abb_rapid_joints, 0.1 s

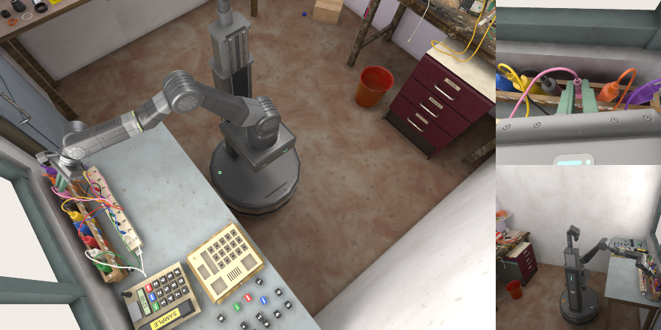R joints 100 49 42 21 46 -30, -88 -789 153, 13 -72 -68, -98 -19 0, 10. Torso joints 282. Base. Camera 617 -469 1155, -34 23 -91, 60 80 -2
MoveAbsJ [100.4,48.8,41.9,21.1,46.3,-30.0], vmax, fine, tool0;
g_MoveTo 9.7;
Set_torso [281.9];
Set_base [0.0,0.0,0.0];

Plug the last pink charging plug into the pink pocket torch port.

MoveAbsJ [100.3,49.8,42.4,20.7,46.1,-29.8], vmax, fine, tool0;
g_MoveTo 0.2;
Set_torso [281.0];
